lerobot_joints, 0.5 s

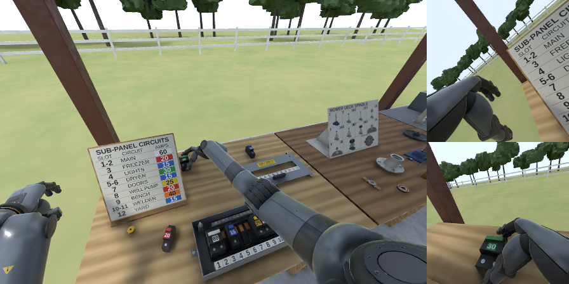R joints 49 11 -14 40 64 -41 7, 763 -65 38, -1 71 -71, 100 1 0, 96, tips 17 -10 123, 29 103 124, 6 104 125, -13 40 67. L joints -4 19 4 133 1 -75 21, 521 361 211, 33 11 -94, -90 -24 -35, 69, tips 17 -4 124, 27 -89 125, 6 -89 124, -13 -40 67. Torso joints 738. Base. Camera 133 -26 646, 76 -24 -61, -30 -95 0
{"right_j1.pos": 49.4, "right_j2.pos": 10.8, "right_j3.pos": -13.6, "right_j4.pos": 39.7, "right_j5.pos": 63.6, "right_j6.pos": -41.2, "right_j7.pos": 7.3, "right_grip.pos": 100, "right_thumb_x.pos": 16.7, "right_thumb_y.pos": -10.2, "right_thumb_z.pos": 122.7, "right_index_x.pos": 28.8, "right_index_y.pos": 103.3, "right_index_z.pos": 124.4, "right_middle_x.pos": 5.6, "right_middle_y.pos": 104.5, "right_middle_z.pos": 124.8, "right_ring_x.pos": -13.1, "right_ring_y.pos": 40.2, "right_ring_z.pos": 66.6, "left_j1.pos": -3.6, "left_j2.pos": 19.0, "left_j3.pos": 3.8, "left_j4.pos": 133.2, "left_j5.pos": 0.6, "left_j6.pos": -75.3, "left_j7.pos": 21.2, "left_grip.pos": 72, "left_thumb_x.pos": 16.7, "left_thumb_y.pos": -3.9, "left_thumb_z.pos": 123.8, "left_index_x.pos": 27.4, "left_index_y.pos": -89.0, "left_index_z.pos": 124.6, "left_middle_x.pos": 5.6, "left_middle_y.pos": -89.3, "left_middle_z.pos": 124.3, "left_ring_x.pos": -13.1, "left_ring_y.pos": -40.2, "left_ring_z.pos": 66.9, "t1.pos": 737.8, "forward.pos": 0.0, "left.pos": 0.0, "turn_left.pos": 0.0}

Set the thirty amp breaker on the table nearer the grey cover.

{"right_j1.pos": 50.1, "right_j2.pos": 10.3, "right_j3.pos": -13.6, "right_j4.pos": 38.2, "right_j5.pos": 64.1, "right_j6.pos": -40.6, "right_j7.pos": 6.5, "right_grip.pos": 91, "right_thumb_x.pos": 16.8, "right_thumb_y.pos": -4.2, "right_thumb_z.pos": 123.7, "right_index_x.pos": 28.8, "right_index_y.pos": 98.3, "right_index_z.pos": 124.4, "right_middle_x.pos": 5.6, "right_middle_y.pos": 100.5, "right_middle_z.pos": 124.8, "right_ring_x.pos": -13.2, "right_ring_y.pos": 40.3, "right_ring_z.pos": 66.3, "left_j1.pos": -3.6, "left_j2.pos": 19.0, "left_j3.pos": 3.9, "left_j4.pos": 133.2, "left_j5.pos": 0.7, "left_j6.pos": -75.3, "left_j7.pos": 21.2, "left_grip.pos": 71, "left_thumb_x.pos": 16.8, "left_thumb_y.pos": -3.9, "left_thumb_z.pos": 123.8, "left_index_x.pos": 27.2, "left_index_y.pos": -88.9, "left_index_z.pos": 124.6, "left_middle_x.pos": 5.6, "left_middle_y.pos": -89.5, "left_middle_z.pos": 124.4, "left_ring_x.pos": -13.1, "left_ring_y.pos": -40.2, "left_ring_z.pos": 67.0, "t1.pos": 737.8, "forward.pos": -0.1, "left.pos": 0.0, "turn_left.pos": 0.0}
